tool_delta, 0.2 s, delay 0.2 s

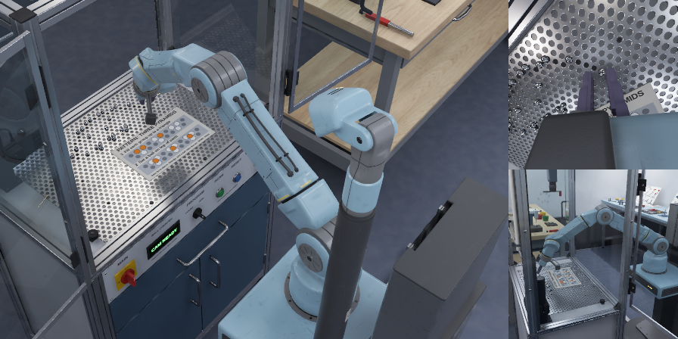R -256 1264 1419, -18 89 41, 90 -1 43, 17. Base. Camera 2100, 3 73 68, 100 -3 0

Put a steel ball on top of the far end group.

R501504503502501498500 B500500500
